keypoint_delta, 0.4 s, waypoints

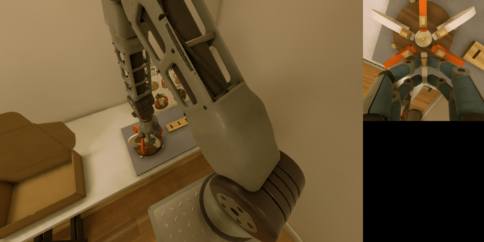R -152 609 394, -1 100 1, 51 -1 86, 7, tips 18 -10 146, 18 13 147, -18 13 146, -18 -9 147. Base. Head -27 51. Camera 746, 0 78 63, 100 0 0

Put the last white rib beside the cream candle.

R500497500492501488507501513t500490500i500508499m500510499r500489499 B500500500
